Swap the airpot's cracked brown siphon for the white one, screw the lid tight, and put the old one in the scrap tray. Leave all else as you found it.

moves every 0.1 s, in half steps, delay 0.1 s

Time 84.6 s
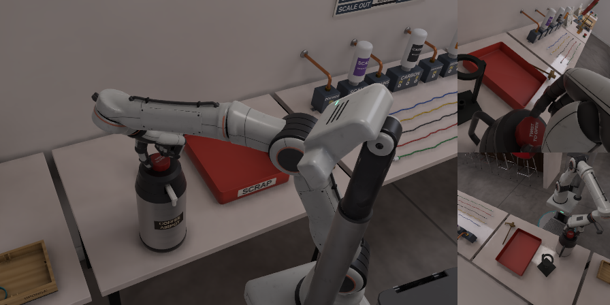C543 R468722483493599511576498564027t515535676i524601678m509564589r486560580l469559572e548649419

R503498498t506511498i500489498
R505498497t499500500i501500500
Rt499499500i500501500
R505494497t500499500i500501500
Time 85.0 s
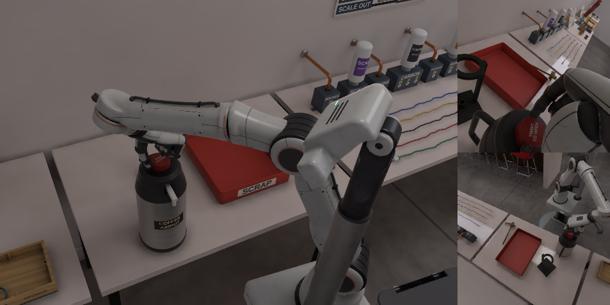C543 R468722483493599511576498566028t515534676i524602678m509564589r486560580l469559572e548649419

R505480497t500498500i499501500
R503460498t500497500i500503500
R512448507503506501500t503493500i499505500m500498507r500500504l501498505
R526448522506512501500t505494501i499503500m500499508r500498505l500498504
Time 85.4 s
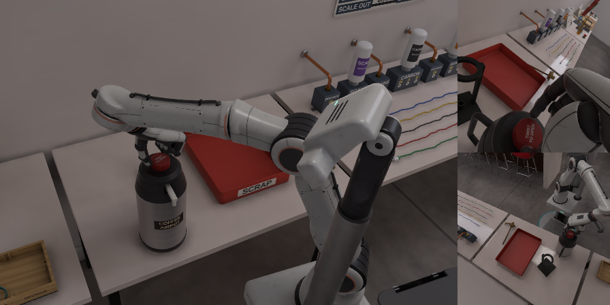C543 R468717483493599511576499565032t515531676i524605678m509564589r486560580l469559572e549648419

R553468542509524503500i498500500m500500508r500497510l501497508
R582490561515536505500t503499501m500500508r500498507l500499505
R601512573521540503500t502500500i499500500m500499507r500500505l500500504
R604526569521536499500m500499505r500500503l501500502
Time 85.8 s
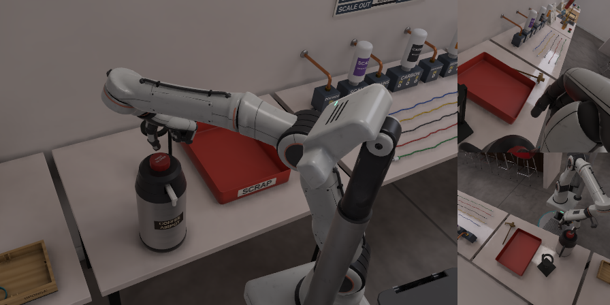C543 R479710492493598519587497550039t520525677i522607678m509563600r486557589l469556580e553647420

R609538566519532493500m500500503r500500503l501500502
R604544559517526489500l501500502
R607554555516520488500r500500502l500500502
R604558552512514485500
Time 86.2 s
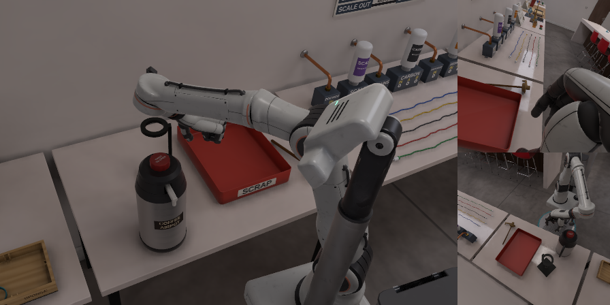C543 R502718507501594533595489528038t521525677i521608678m509562605r486558593l470556583e559645422

R606562551510508482500
R604564547508504479500
R608568547505500478500
R606568546502494477500
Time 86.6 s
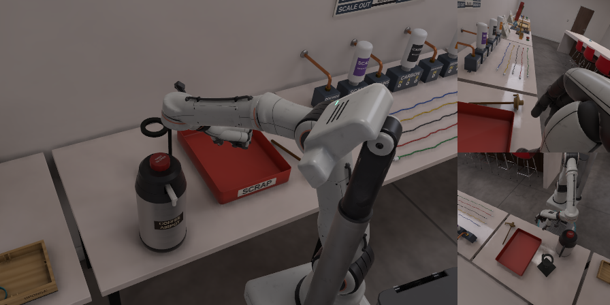C543 R524731519514591539595476520038t521525677i521608678m509562605r486558594l469556584e562645425

R606568544501490476500
R606566544498488475500
R606566544497484476500
R607564541497482476500
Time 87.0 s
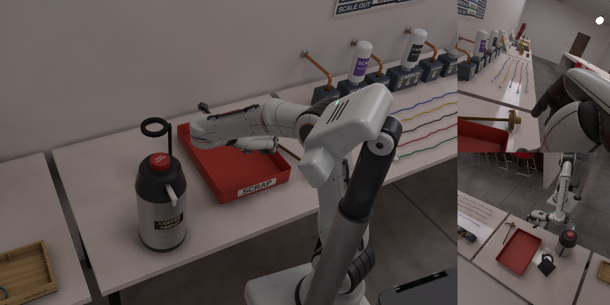C543 R547746530527587541588461527038t521525677i521608678m509562605r486558594l469556584e563646431

R612566538494478475500
R608562535493478478500
R611564533494476483500
R615566531493476485500
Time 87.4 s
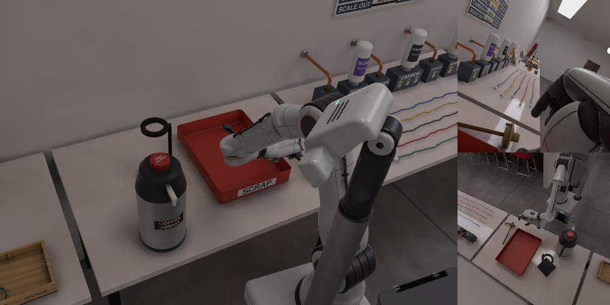C543 R571759539535584541575449541038t521525677i521608678m509562605r486558594l469556584e566647438

R613564525495478492500
R605562523498482497500
R578560521500488500500
R546558523
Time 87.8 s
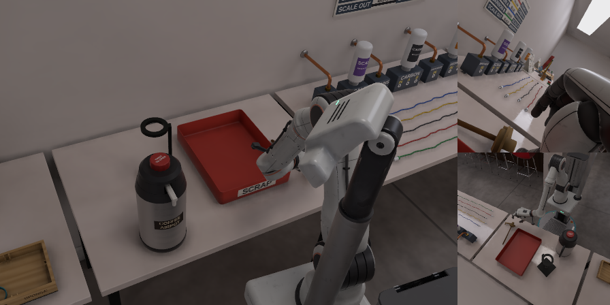C543 R595774546533584542564447556038t521525677i521608678m509562606r486558594l469556584e573650447

R524550523
R515542519
R509526511
R504510502
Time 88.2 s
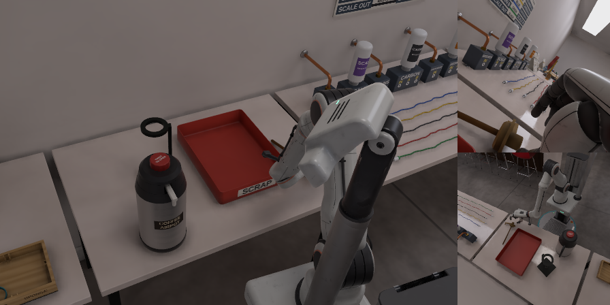C543 R602785551532584543563447557038t521525677i521608678m509562606r486558594l469556584e575656458

hold
hold
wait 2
R499498498
hold
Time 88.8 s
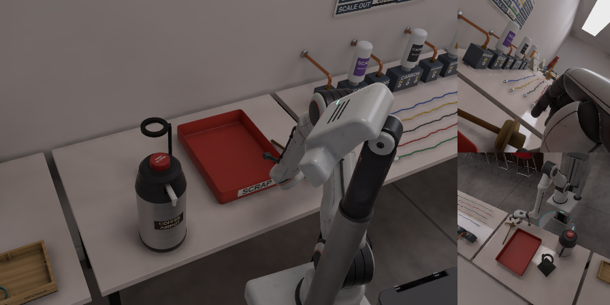C543 R602786552532584543563447557038t521525677i521608678m509562606r486558594l469556584e574657459

R499498498
hold
hold
R503508501t500502500i500499500
R505516504t500506500i500495500
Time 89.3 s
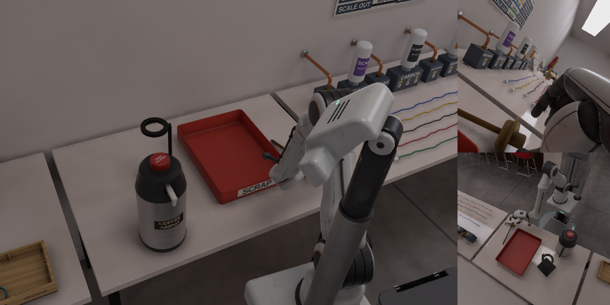C543 R602786552532584543563447557038t521525677i521608678m509562606r486558594l469556584e574657459

R507522507
R507522507500498500500t500505500i500495500
R509522506t500504500i500495500
R510522508t500504500i500495500
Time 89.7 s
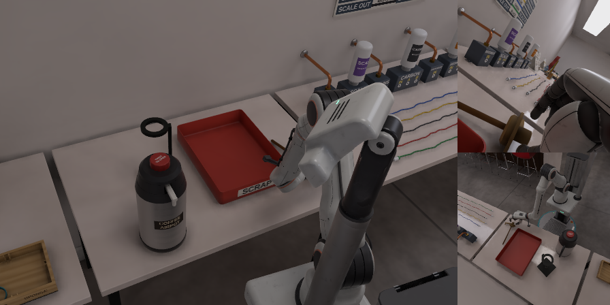C543 R603791554532584543562447557030t521531677i522602678m509562605r486558594l469556584e574661463

R510520508t500504500i499494500
R508518509t500504500i499494500
R506514506t500504500i500494500
R504508502t500504500i500493500
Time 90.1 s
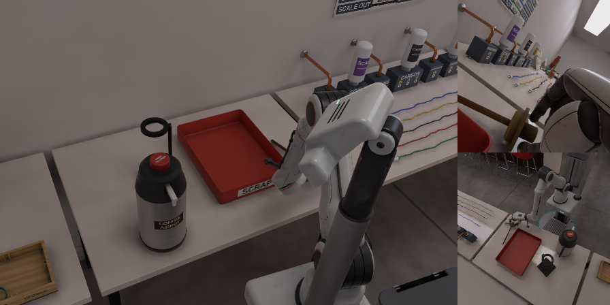C543 R605796556532584543562447557021t521536677i521595678m509562605r486558594l469556584e575664468

R503502501t500504500i500494500
Rt500505500i500493500
Rt500505500i501493500
Rt500505500i500498500
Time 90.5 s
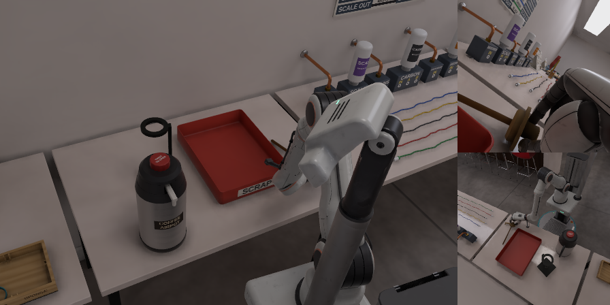C543 R605797556532584543562447557013t521541677i522589679m509562605r486558594l469556584e575666469

Rt500504499i501493498r500500499
Rt501512496i502485495m500500496r500500496l501500497
Rt502520494i504477492l501501496
Rt502522493i504476492m500500495r500500496
R499494498t502523493m500500495r500500496l501501496
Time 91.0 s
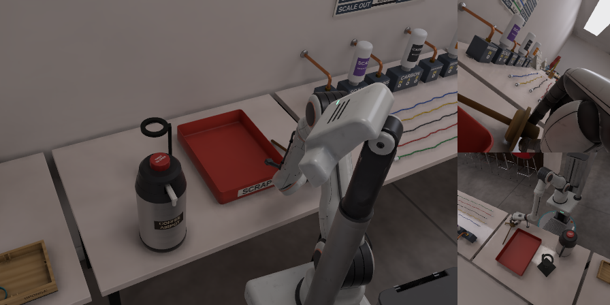C543 R605797556532584543562447557010t521543676i522586678m509562603r486558591l470556582e575666469

R499478498r500500496
R499456498m500500496r500501496l500501497
R500436500m500500496r500501496l500501497
R491426501503502501500
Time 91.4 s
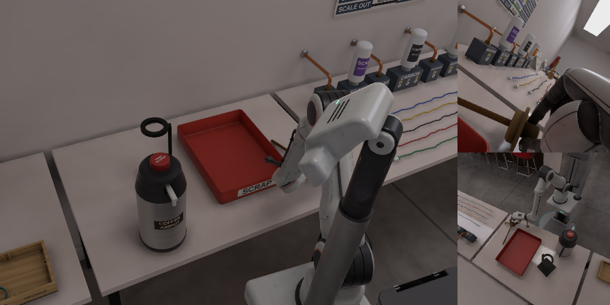C543 R605793556532584543562447557010t521543676i522586678m509563597r486558586l470557577e576662466

R459426507511504502500m500500496r499501496l500501497
R422428515519504504500
R394440516520500501500m500500496r499501497l500501497
R379452511514494500500m500501496r500502498
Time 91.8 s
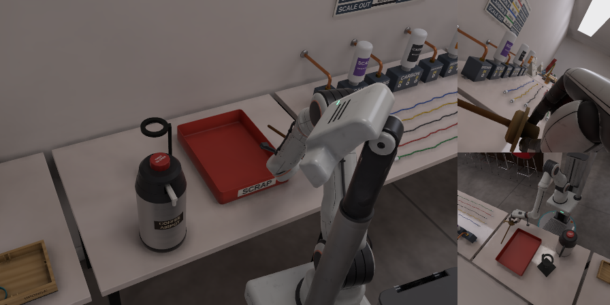C543 R596777558531581549564444552010t521543676i522586679m510563593r486559581l469559574e573655456

R374466507509488499500
R369476503503484498500
R371490499497482495500
R369502496493480493500
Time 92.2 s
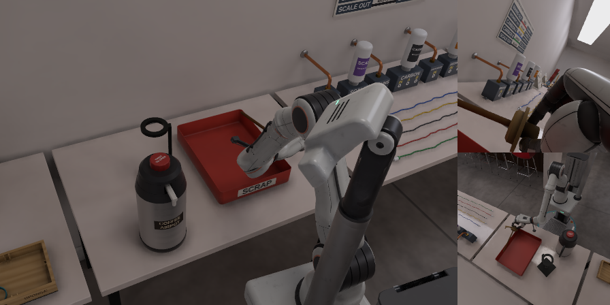C543 R569769560529577557560439552011t521543676i522586679m510564589r486560580l469559572e563655452

R373522494487478494500
R384538493482478497500
R413562494483484499500
R455576496487494501500
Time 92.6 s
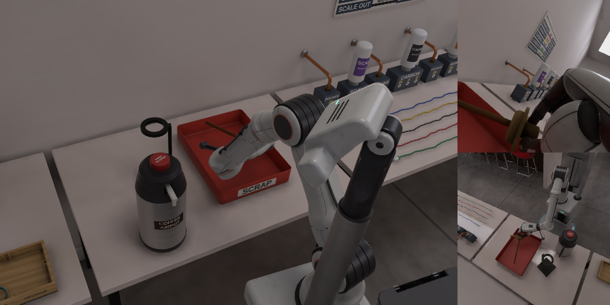C543 R542773559525581553548442566011t521543676i522586679m510564589r486560580l469559572e552659451

R482574497
R496560498498498504500
R503544498
R504534500
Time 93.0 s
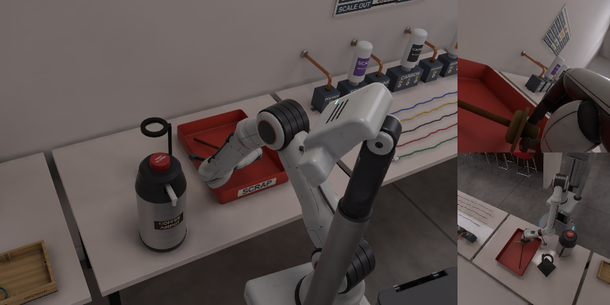C543 R535789558524584549547446570011t521543676i522586679m510564589r486560580l469559572e545667457

R502526499
R502522499t504523493
R502512499
hold
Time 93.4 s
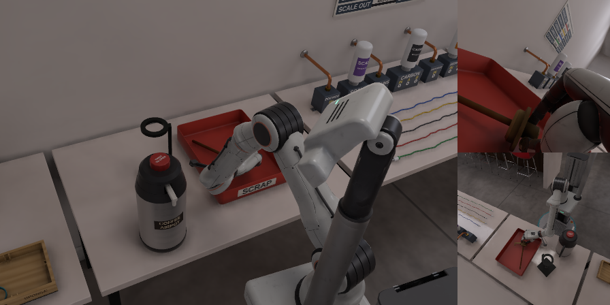C543 R535795558523584549547447570011t521543676i522586679m510564589r486560580l469559572e543672460

hold
R503496498t502517495i503483494
R502494499t501506499i501494499
R502492499t500499500i500501500
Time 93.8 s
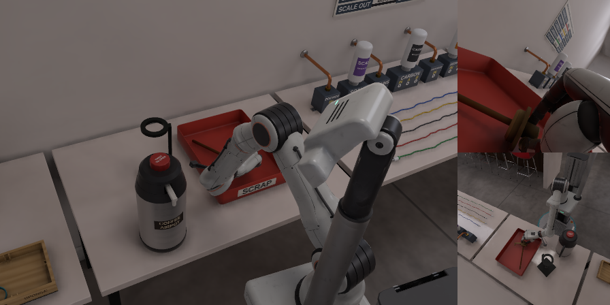C543 R535795558523584549547446570011t522543676i522586678m510564589r486560580l469559572e543672460

R501490497t500499500i500501500
R498470489t500499500i500502500
R493444481t500498500i499502500
R491412475499498503500t500495500i499507500m500499502r500499502l500499502
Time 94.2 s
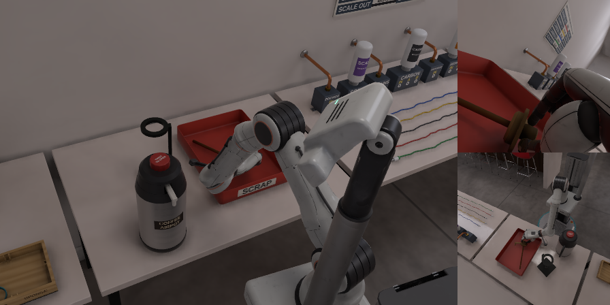C543 R534791557522584549547447570014t522541677i522588679m510564589r486560580l469559572e544670458

R493394471498498504500t500490500i499512499m500500503r500496504
R498384471497496507500t500486500i500515499m499498510r500498508l501497507
R504388473495496510500t500484500i500516500m499499506r500499506l501498504
R510390475494494513500t500490500i500511500m499499510r500500504l501498507
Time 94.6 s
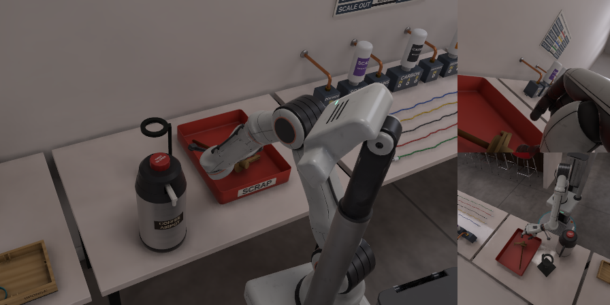C543 R533769551518585549547449572033t521528677i521603678m509562596r486557586l469557577e553655445

R513392475494492516500t500496500m500500508r500500503l501499506
R512416478495494515500r500500503
R509440485496496512500r500500503
R506472491m500500501r500500503l500500501
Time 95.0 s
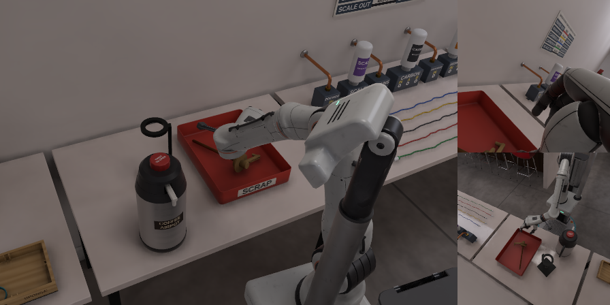C543 R535749546506588546549457576044t521521677i521611678m509562605r486557590l470555584e569643428

R503490498r500500503l500500501
R500498500500500500500
R500498500
hold
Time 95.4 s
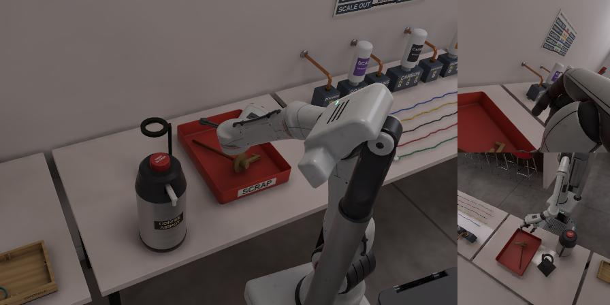C543 R535747545505589545549458577044t521521677i521611678m509562605r486557594l470555585e572642425

hold
hold
hold
hold
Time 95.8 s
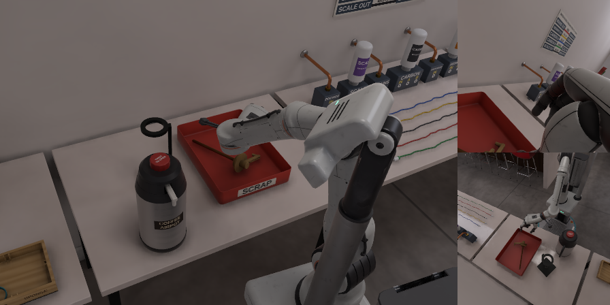C543 R535747545505589545549458577044t521521677i521611678m509562605r486557594l470555585e572642425

hold
hold
hold
hold
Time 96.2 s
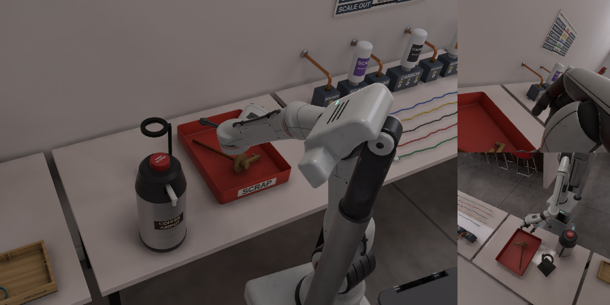C543 R535747545505589545549458577044t521521677i521611678m509562605r486557594l470555585e572642425

done
